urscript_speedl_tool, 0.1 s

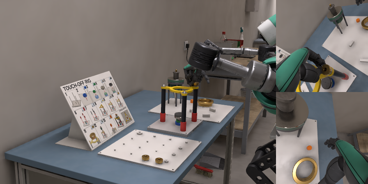R 395 466 2109, 16 94 -29, -43 33 84, 96, tips 15 -25 116, 21 119 116, 4 120 117, -12 120 114, -28 115 94. L 285 380 1735, -1 100 -2, 64 -1 -77, 0, tips 9 -54 117, 23 -58 126, 6 -57 126, -10 -43 56, -22 -42 51. Base. Camera 587, 0 24 97, 100 -1 0

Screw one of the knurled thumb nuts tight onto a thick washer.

speedl(in_tool([0.000, 0.000, 0.000, 0.00, 0.00, 0.00]), a=5) # right
rq_move(0) # right
set_thumb([0.000, 0.000, 0.000]) # right
set_index([0.000, 0.000, 0.000]) # right
set_middle([0.000, 0.000, 0.000]) # right
set_ring([0.000, 0.000, 0.000]) # right
set_little([0.000, 0.000, 0.000]) # right
speedl(in_tool([0.000, 0.000, 0.000, 0.00, 0.02, 0.28]), a=5) # left
rq_move(255) # left
set_thumb([0.000, 0.000, 0.000]) # left
set_index([0.000, 0.000, 0.000]) # left
set_middle([0.000, 0.000, 0.000]) # left
set_ring([0.000, 0.000, 0.000]) # left
set_little([0.000, 0.000, 0.000]) # left
set_base([-0.003, 0.002, 0.00])
